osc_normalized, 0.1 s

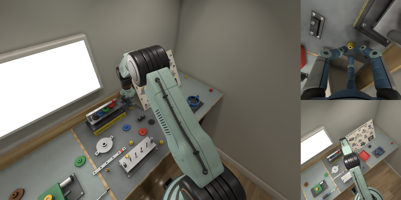R 561 -154 63, 0 0 -100, 100 -1 0, 19, tips 0 -18 147, 15 9 147, -15 9 146. Base. Head -43 46. Camera 32 154 715, 50 -48 -72, -69 -73 0

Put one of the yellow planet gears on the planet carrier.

[0.006, -0.006, -0.016, 0.000, 0.000, 0.000, 0.73, 0.000, 0.000, 0.000, 0.000, 0.000, 0.000, 0.000, 0.000, 0.000, 0.000, 0.000, 0.000, 0.000, 0.000]
